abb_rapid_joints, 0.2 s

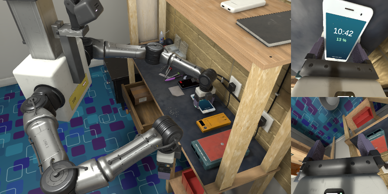R joints 97 53 -87 95 95 -98 42, 549 -320 202, 0 0 -100, 0 100 0, 94. L joints 80 21 -86 49 83 -84 -33, 695 210 21, 0 0 -100, 88 48 0, 78. Torso joints 277. Base. Camera 591 -785 934, -16 73 -67, 98 19 -4
T_ROB_R: MoveAbsJ [97.1,52.7,-87.4,94.5,94.9,-97.9,42.2], vmax, fine, tool0;
T_ROB_R: g_MoveTo 94.0;
T_ROB_L: MoveAbsJ [79.8,20.6,-86.4,49.1,82.7,-83.9,-32.5], vmax, fine, tool0;
T_ROB_L: g_MoveTo 77.5;
Set_torso [277.3];
Set_base [0.0,0.0,0.0];

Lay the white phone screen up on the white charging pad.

T_ROB_L: g_MoveTo 93.5;
